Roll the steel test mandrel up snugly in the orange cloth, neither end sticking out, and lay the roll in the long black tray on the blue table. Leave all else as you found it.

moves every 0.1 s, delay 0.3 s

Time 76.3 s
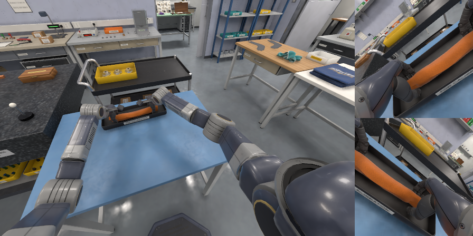C546 R464638404489599510454486588043t515517625i521577625m504573625r487577623l472574610e543590326 L413638384502599515528514405042t515483624i521424626m504426625r487427622l471425610e420608274

Lt500499500i500501500
R501495499 L501495499
R502488498 L501488497
R503480497 L500480496
R503474496 L500474495
R505470495 L500471493
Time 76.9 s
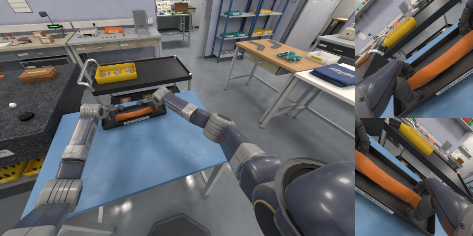C546 R464638404489599510454487588046t515516624i521577625m504578625r488578622l473580609e543590326 L413637384502599515528514405047t515484625i521422625m504422625r488423622l472420609e419608274

R509470494e511490505 L499471490
R518474491500498499500e520493504 L498473480499500500500
R532479487499494498500e532499500 L495479465497500501500
R543484483498491497500 L494485454496499501500
R548488481498491497500 L493488450496499501500
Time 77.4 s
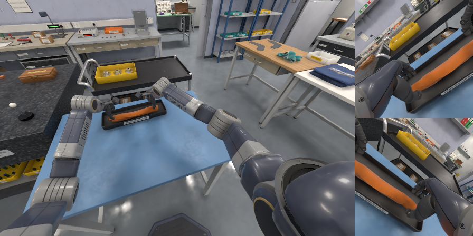C546 R466624402489599510454486588046t515516624i521577625m504578625r488578622l473580609e548586328 L413624381501599515528514405047t515484625i521422625m504422625r488423622l472420609e417606275

R549490481498491497500 L493490449496499501500e492512477
R549491482498490497500 L493492449496499500500e492511477
R544492483498491497500 L493493453496499500500
R536493486498493497500 L494494461496499501500
R525495490498495498500e517497494 L496496473
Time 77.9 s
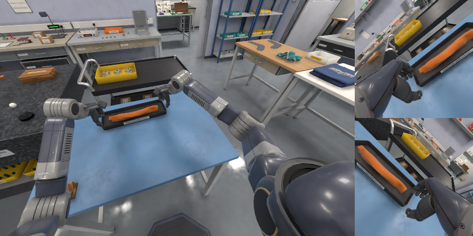C546 R489616394493600507442490581046t515516624i521577625m504578625r488578622l473580609e569589325 L409616357499599510529510405047t515484625i521422625m504422625r488423622l472420609e413613264

R512498495 L498498487498500500500
hold
hold
L500500499
hold
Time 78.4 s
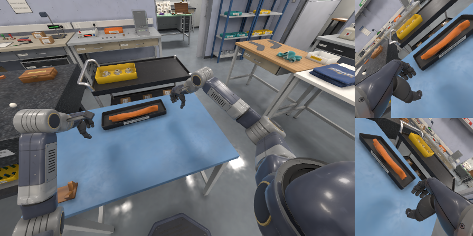C546 R505613388496600504433495574046t515516624i521577625m504578625r488578622l473580609e581589321 L406613340498600506531506405047t515484625i521422625m504422625r488423622l472420609e411617256

hold
hold
hold
hold
hold
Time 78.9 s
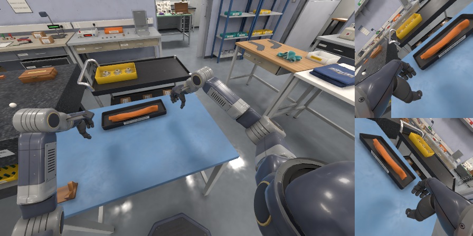C546 R505613388496600503433495574046t515516624i521577625m504578625r488578622l473580609e581589321 L406613340499600505531505405047t515484625i521422625m504422625r488423622l472420609e411616256

hold
hold
hold
hold
hold
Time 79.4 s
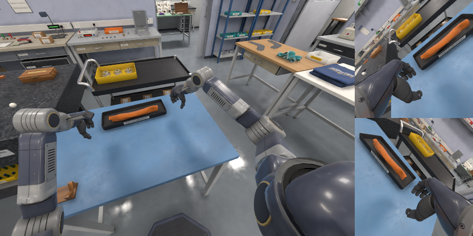C546 R505613388496600503433495574046t515516624i521577625m504578625r488578622l473580609e581589321 L406613340499600505531505405047t515484625i521422625m504422625r488423622l472420609e411616256

hold
hold
hold
hold
hold
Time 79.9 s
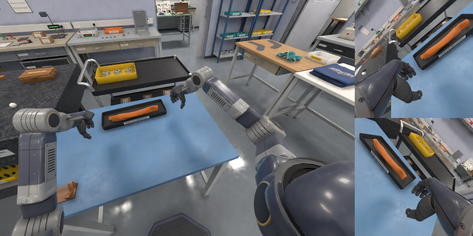C546 R505613388496600503433495574046t515516624i521577625m504578625r488578622l473580609e581589321 L406613340499600505531505405047t515484625i521422625m504422625r488423622l472420609e411616256

done
